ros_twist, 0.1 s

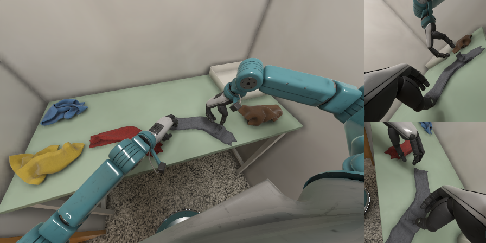R 415 -288 881, -27 -14 -95, 84 45 -31, 24, tips 15 27 124, 21 67 125, 4 67 125. L 451 -102 864, 32 -38 -86, -56 66 -50, 30, tips 15 -24 124, 21 -69 125, 4 -69 125. Base. Head -22 52. Camera 158 -28 1305, 57 -23 -79, -38 -93 0

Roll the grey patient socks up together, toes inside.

right_twist: {linear: {x: -0.089, y: -0.056, z: -0.029}, angular: {x: 0.26, y: -0.56, z: 0.00}}
right_gripper: {position: 0.025}
right_thumb: {thumb_x: 0.000, thumb_y: 0.000, thumb_z: 0.000}
right_index: {index_x: 0.000, index_y: 0.000, index_z: 0.000}
right_middle: {middle_x: 0.000, middle_y: 0.000, middle_z: 0.000}
left_twist: {linear: {x: 0.000, y: 0.000, z: 0.000}, angular: {x: 0.00, y: 0.00, z: 0.00}}
left_gripper: {position: 0.030}
left_thumb: {thumb_x: 0.000, thumb_y: 0.000, thumb_z: 0.000}
left_index: {index_x: 0.000, index_y: 0.000, index_z: 0.000}
left_middle: {middle_x: 0.000, middle_y: 0.000, middle_z: 0.000}
cmd_vel: {linear: {x: 0.000, y: 0.000}, angular: {z: 0.00}}
head: {pan: 0.00, tilt: 0.00}
